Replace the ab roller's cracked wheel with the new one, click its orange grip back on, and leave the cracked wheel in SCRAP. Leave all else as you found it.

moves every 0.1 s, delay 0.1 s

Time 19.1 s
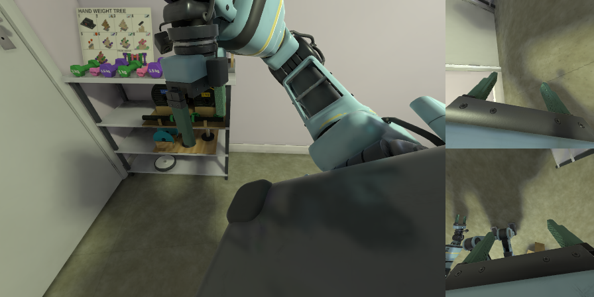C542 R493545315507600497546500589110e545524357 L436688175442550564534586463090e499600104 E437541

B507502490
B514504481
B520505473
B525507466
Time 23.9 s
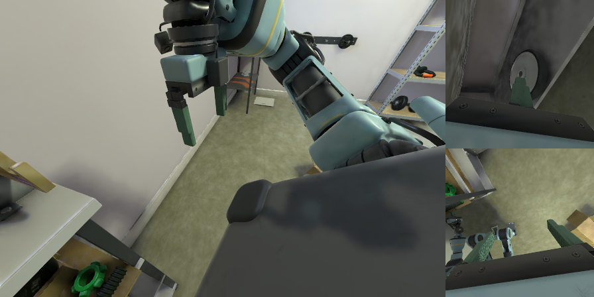C542 R493545315507600497546500589110e545524357 L409693166416544530547588503000e505614125 E437541

L476506507501497500500
L479505507
L484504505500499500500
L491503503500499500500
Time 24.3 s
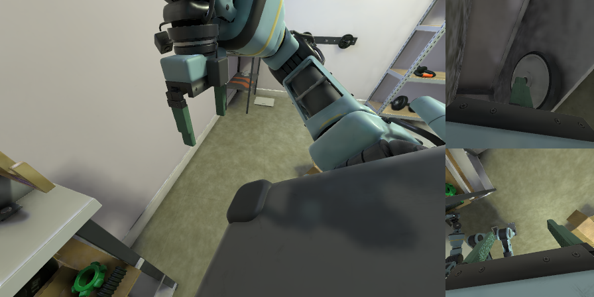C542 R493545315507600497546500589110e545524357 L399695169414544528547588505000e498618131 E437541

hold
hold
hold
L496502499
L492503497501500499500
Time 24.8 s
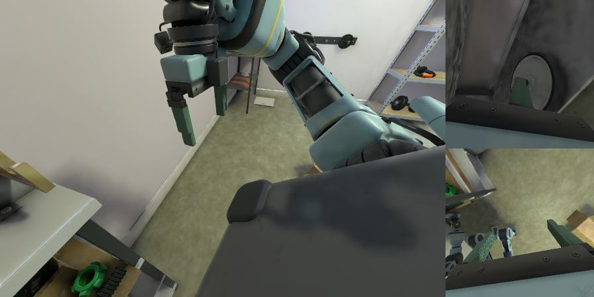C542 R493545315507600497546500589110e545524357 L397696169414544527547588506000e496619133 E437541

L491504496
L492504497
L494505498500501500500
L497506499
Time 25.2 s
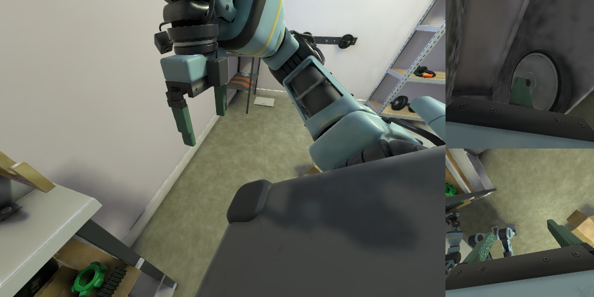C542 R493545315507600497546500589110e545524357 L394698168415544527547588507000e491619132 E437541

L499506500
L500505500
hold
L500501500
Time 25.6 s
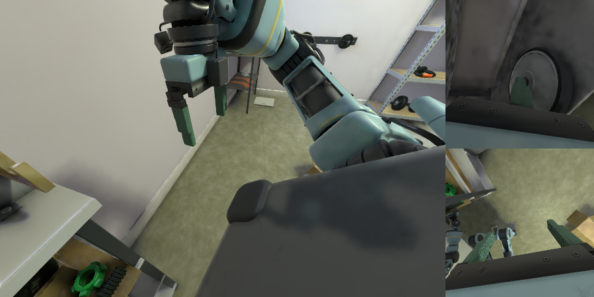C542 R493545315507600497546500589110e545524357 L393700168415544528547588506000e488619132 E437541

hold
hold
L500501500
L500503500
hold
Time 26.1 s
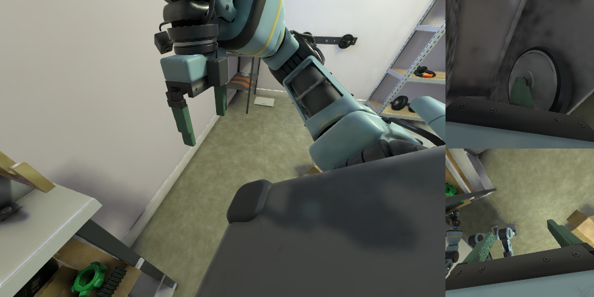C542 R493545315507600497546500589110e545524357 L393701168415544528548588506000e487619132 E437541

hold
hold
L501502499
L503504499
L507504497
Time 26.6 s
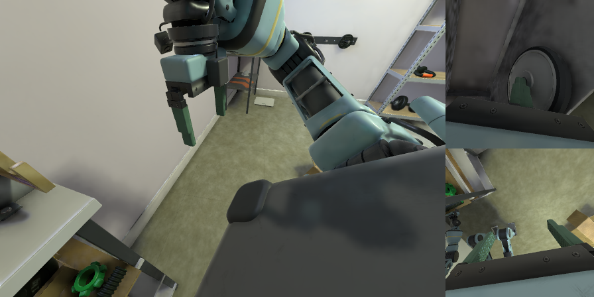C542 R493545315507600497546500589110e545524357 L393701168415544528547588506000e486619132 E437541

L512504496
L515504495
L514504496
L514504496
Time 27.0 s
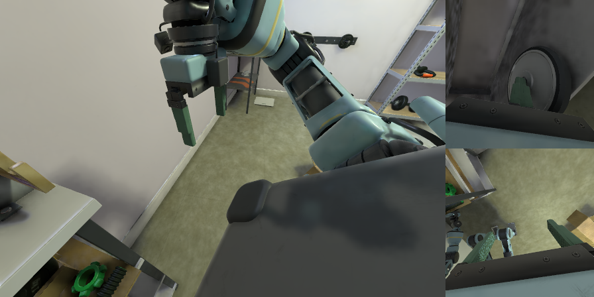C542 R493545315507600497546500589110e545524357 L396701167414543528547588506000e489618131 E437541

L514504496
L514504496
L513504496
L509504497
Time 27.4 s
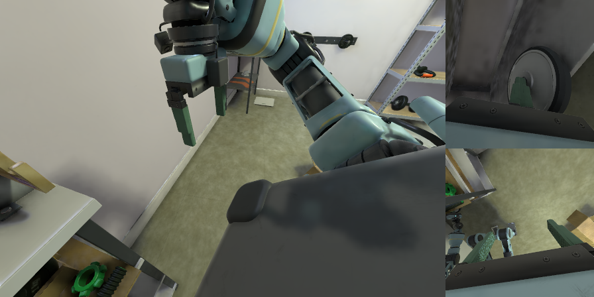C542 R493545315507600497546500589110e545524357 L402701165414543528546588506000e492617129 E437541

hold
hold
L505497498
L508491497499500498500
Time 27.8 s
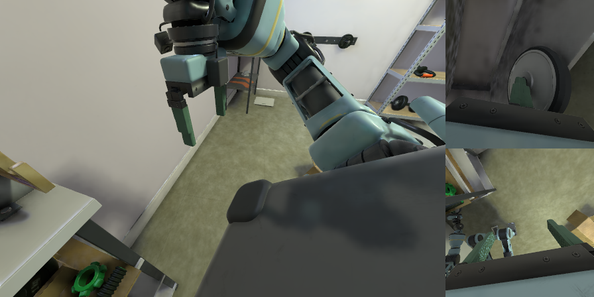C542 R493545315507600497546500589110e545524357 L403701164414543528547588506000e495617128 E437541

L512487496497501500500
L519489494495502502500
L524493492494503502500
L526495491494504502540
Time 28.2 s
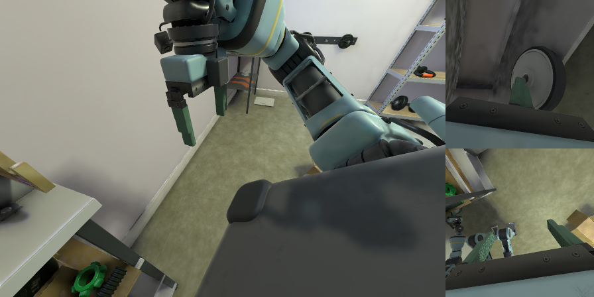C542 R493545315507600497546500589110e545524357 L410696162415544528546589500000e505614124 E437541

L526497492494504502540
L524499493494503502540
L519503494495503502540
L514508496496502502540
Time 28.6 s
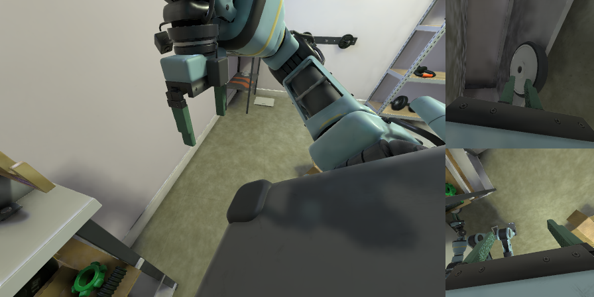C542 R493545315507600497546500589110e545524357 L420696159415545528544589491028e510611122 E437541

L505510499497501501533
L497510501
L496507501
hold
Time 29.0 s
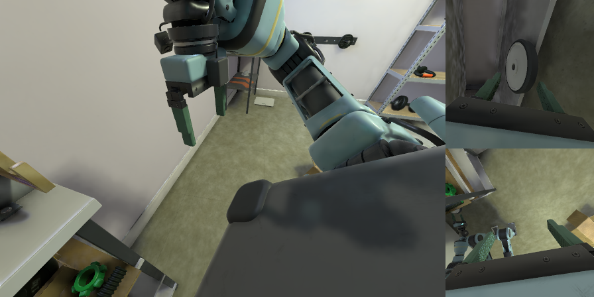C542 R493545315507600497546500589110e545524357 L423699158415545528542590486075e509612122 E437541

hold
hold
L494503502500500501500
L488507505
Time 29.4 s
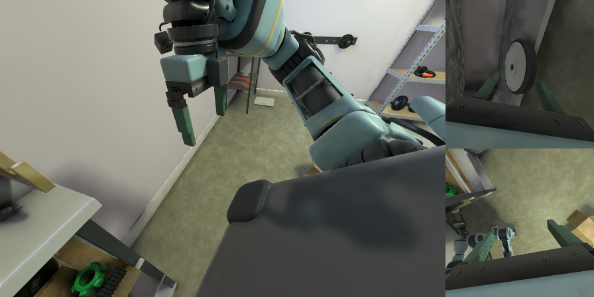C542 R493545315507600497546500589110e545524357 L422700158415545528542590486075e508612123 E437541

L484509506
L484509506500501500500
L485506505
L486502505499500501500
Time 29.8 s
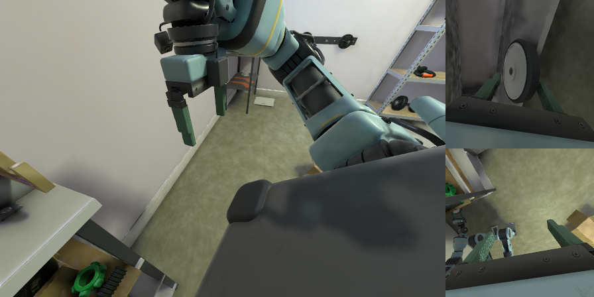C542 R493545315507600497546500589110e545524357 L416704161415543528541590486075e501615126 E437541

L490495504
L494489502500500500500e508499500
L495485501
L495482501
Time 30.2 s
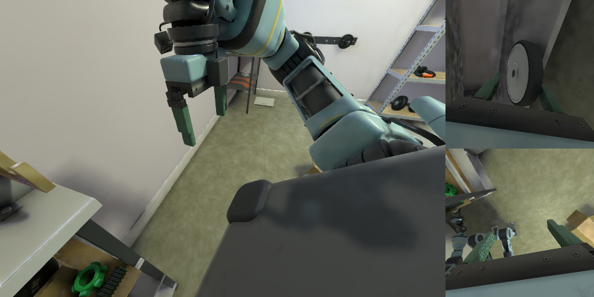C542 R493545315507600497546500589110e545524357 L412701162414543528541590486075e501616127 E437541

L495482501
L496485501
L498491501
L500497500
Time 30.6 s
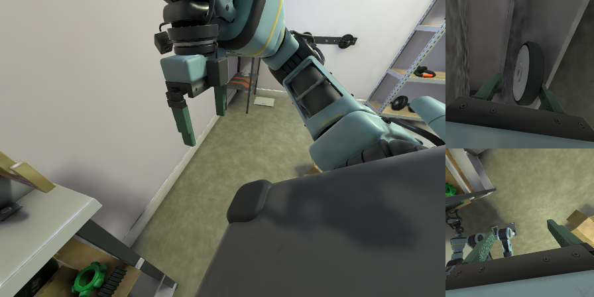C542 R493545315507600497546500589110e545524357 L410694163414543528541590486075e505614126 E437541

hold
L499500500500500500460
L500500500500500500460
L500500500500500500460
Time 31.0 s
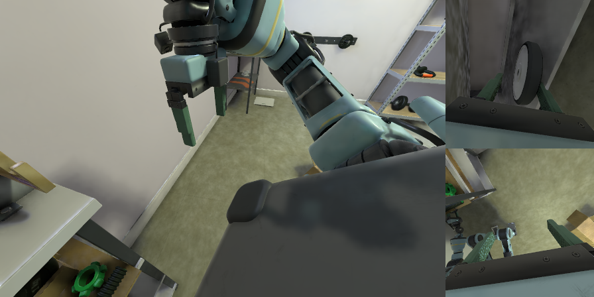C542 R493545315507600497546500589110e545524357 L410694163414543528541590485063e506614126 E437541

L500500500500500500460
L500500500500500500460
hold
hold
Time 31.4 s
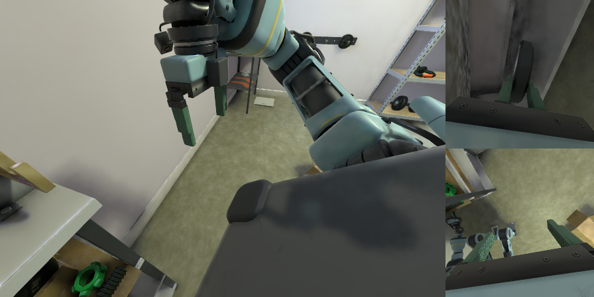C542 R493545315507600497546500589110e545524357 L410694163414543528541590486028e506614126 E437541

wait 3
L503494499
L507487498
L512485496500500499500
L517485494499500498500
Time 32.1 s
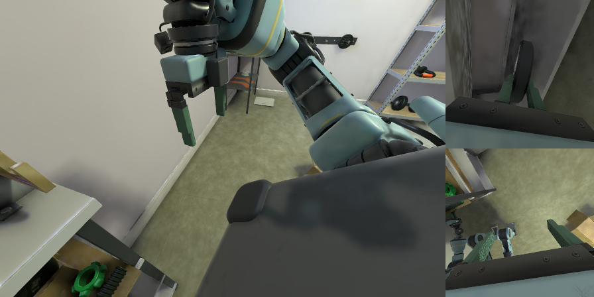C542 R493545315507600497546500589110e545524357 L412690162415544528541590485028e509613125 E437541

L525486492499499496500
L531487490498499494500
L534485489498500492500
L534483489497500490500
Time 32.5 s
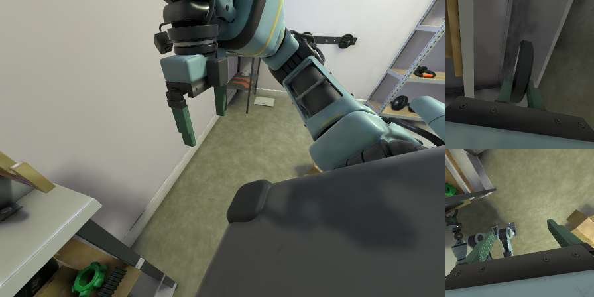C542 R493545315507600497546500589110e545524357 L424684158419552526549586483028e523608125 E437541

L533479490497500489500
L532477490496500489500
L524481491497500491500
L516487494498500494500
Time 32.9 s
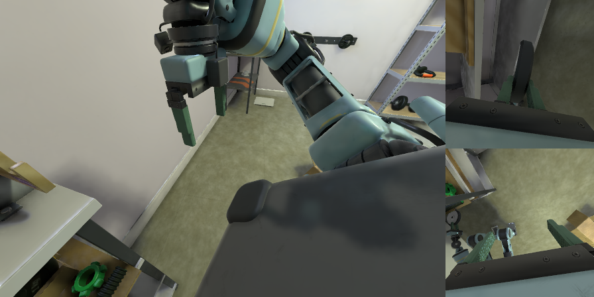C542 R493545315507600497546500589110e545524357 L439675153430567523564574478028e545599136 E437541

L508494498499500497500
hold
hold
hold
hold
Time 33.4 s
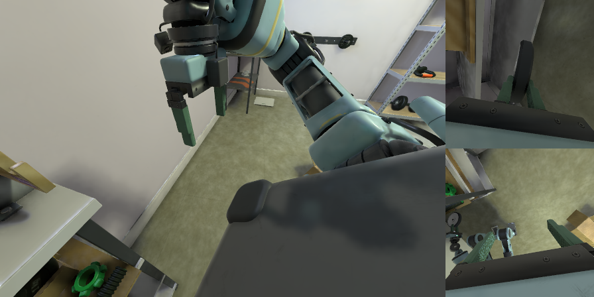C542 R493545315507600497546500589110e545524357 L441673153432569522566572478028e547598137 E437541

L500499500
B499500502
B496500506
B491499512
B486498519
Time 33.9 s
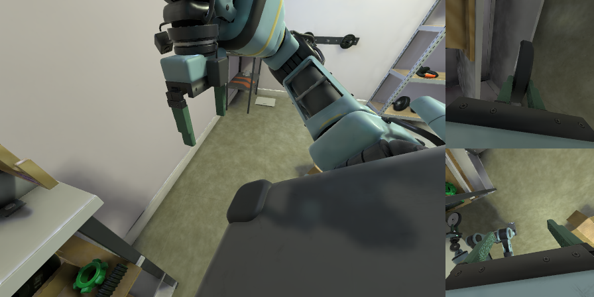C542 R493545315507600497546500589110e546524357 L441673153432569522566572478028e546597137 E437541

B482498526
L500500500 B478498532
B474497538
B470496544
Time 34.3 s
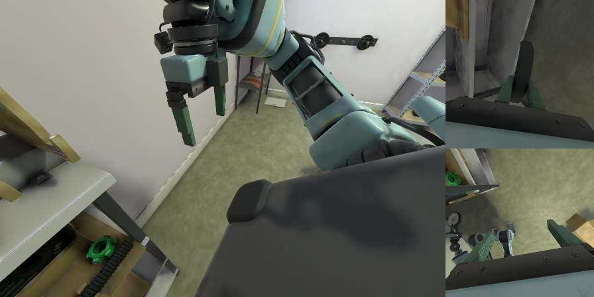C542 R493545315507600497546500589110e547524357 L441673153432569522566572478028e544597138 E437541

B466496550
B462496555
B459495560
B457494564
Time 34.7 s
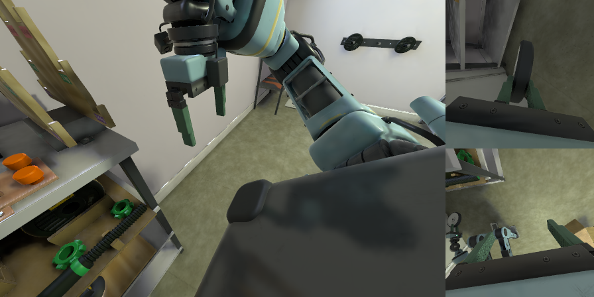C542 R493545315507600497546500589110e547524358 L441673153432569522566572478028e543598138 E437541

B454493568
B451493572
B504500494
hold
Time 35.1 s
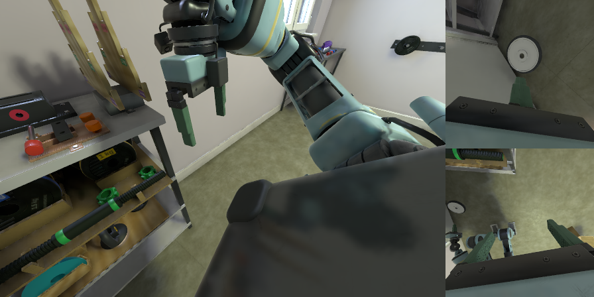C542 R492545315507600497546500589110e545525358 L440673153431569523565572478000e543598138 E437541

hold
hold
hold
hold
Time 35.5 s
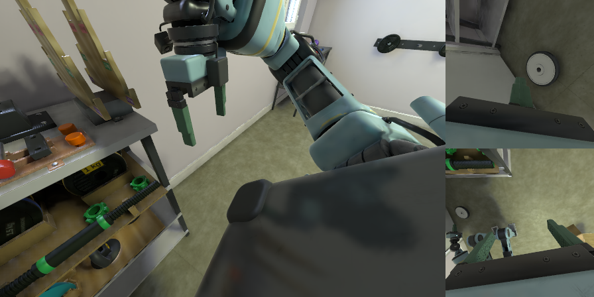C542 R492545315507600497546500589110e545525357 L441673153431569522565572478000e546598137 E437541

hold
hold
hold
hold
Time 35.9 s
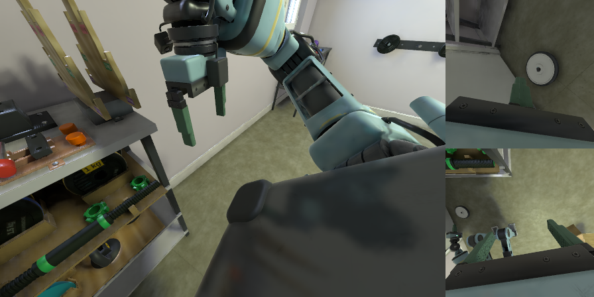C542 R493545315507600497546500589110e545524357 L441673153431569522566572478000e547597137 E437541

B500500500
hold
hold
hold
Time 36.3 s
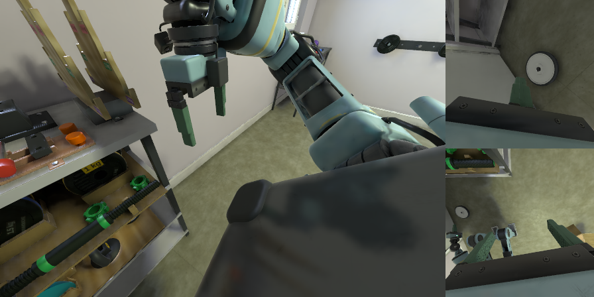C542 R493545315507600497546500589110e545524357 L441673153431569522566572478000e547597137 E437541

hold
L493504504500502501540
L484510509501504502540
L472517516502506503540
L464522521503509503540
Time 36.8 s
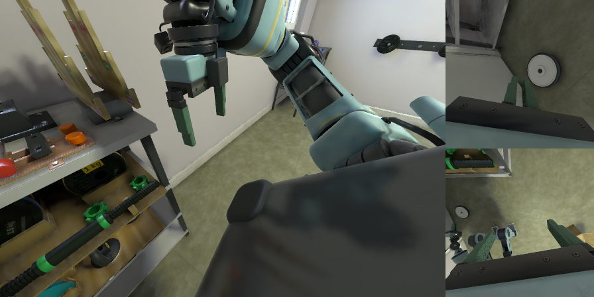C542 R493545315507600497546500589110e545524357 L438675155431568525564573476019e543600135 E437541

L460524524503510504540
L460525525502510504540
L462524524502510504533
L464522523503510504500
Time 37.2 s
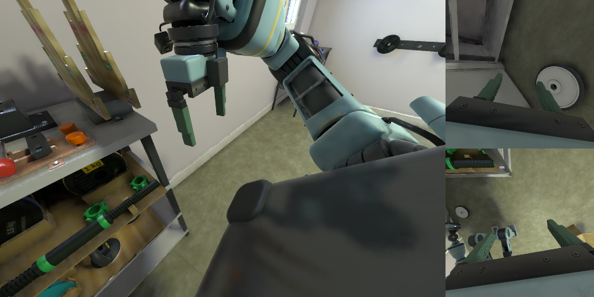C542 R493545315507600497546500589110e545524357 L421685165432563537556578471077e521609126 E437541

L469519520502509503500
L476515515501507502500e429492478
L481513512501506502500e434490486
L482514509501505502500
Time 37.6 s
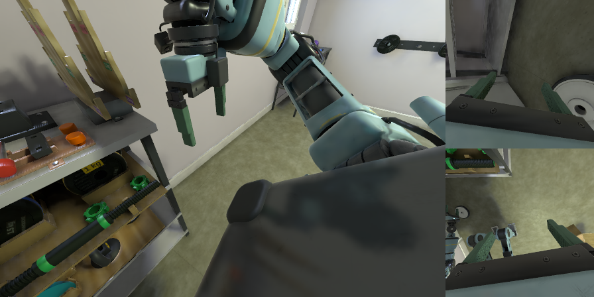C542 R493545315507600497546500589110e545524357 L407694174434558548547582467096e490610115 E437541

L478515514502506502500
L471517519502506503500
L468514519502503504500
L476500511502494503500
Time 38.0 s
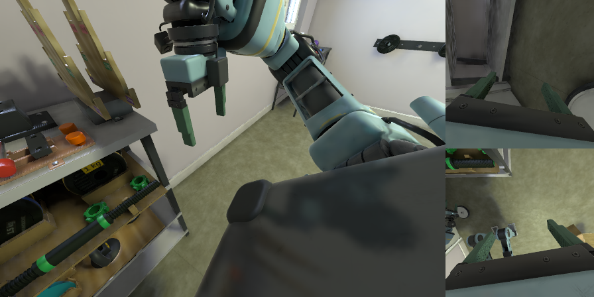C542 R493545315507600497546500589110e545524357 L396700179435554554541584465096e466608120 E437541

L486488500501486501500e522510503
L497485494500485500500e536509497
L502485492500487500500e541510500
L504485490500488500500e540509502
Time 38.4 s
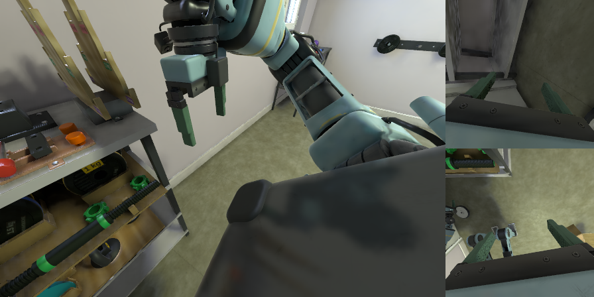C542 R493545315507600497546500589110e545524357 L389697181426551545543586473096e471612125 E437541

L504483489500488501500e530504498
L505483489499488501500e515497491
L506483489499487500500e504492486
L509480486500484500500e500489482
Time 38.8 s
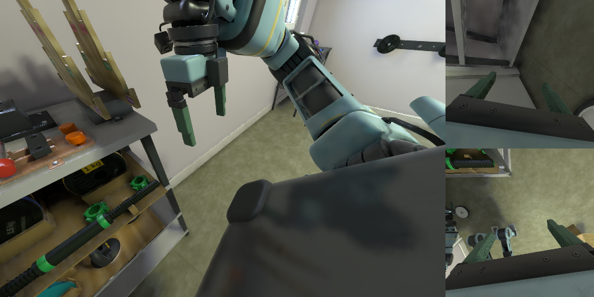C542 R493545315507600497546500589110e545524357 L391689176418550528547586482096e483613121 E437541

L513478484500482500500e499489482
L516477483500481500500e499489483
L517479482500481499500e498490486
L518484482500481498500e497492490
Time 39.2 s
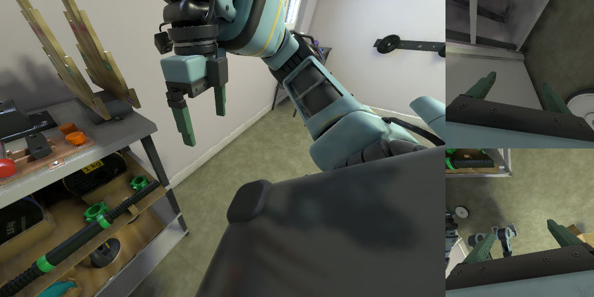C542 R493545315507600497546500589110e545524357 L397681170414551509550586494096e483609115 E437541

L519491483501481497500e495495494
L519501486502482495500e496499499
L518510488503483493500e496502503
L517519491505484491500e495504506
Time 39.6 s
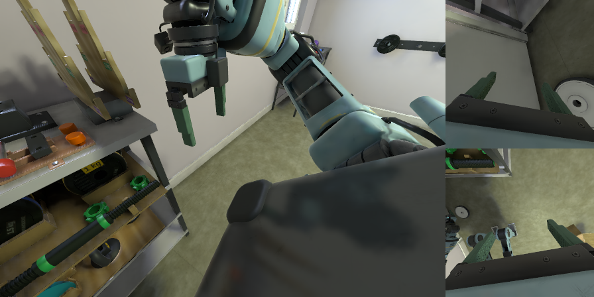C542 R493545315507600497546500589110e545524357 L405677162418555486554583510096e481607112 E437541

L517525493506485489500
L517529495506486488500
L518531498506486488500
L518530500507486489500
